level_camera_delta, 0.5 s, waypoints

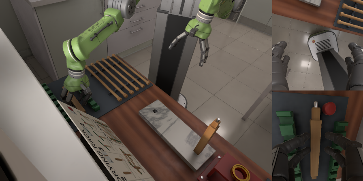R -222 610 499, -15 98 -14, -71 -20 -67, 31, tips 19 -23 146, 18 24 147, -18 24 146, -18 -24 147. L 245 439 654, -14 99 -2, -79 -10 60, 126, tips 18 74 147, 18 -74 147, -18 -74 147, -18 74 147. Base. Camera 652, 4 72 69, 100 -5 0

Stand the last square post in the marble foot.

R496496497502501502499t500501500i500500500m500500500r500500500 L500500500500500500500 B500500500
